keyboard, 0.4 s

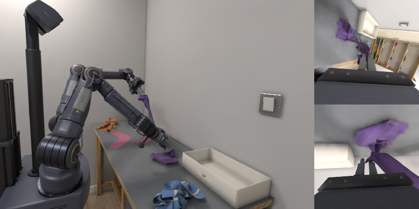R 70 367 958, 60 67 44, -59 0 81, 12. L -86 110 1132, 54 58 -61, 38 -82 -44, 3. Base. Camera 1231, 1 14 99, 100 -4 0

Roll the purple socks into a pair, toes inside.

R> d2 r15 i2 e2 j1 z40 L> a8 f22 s4 i1 e1 j1 x3
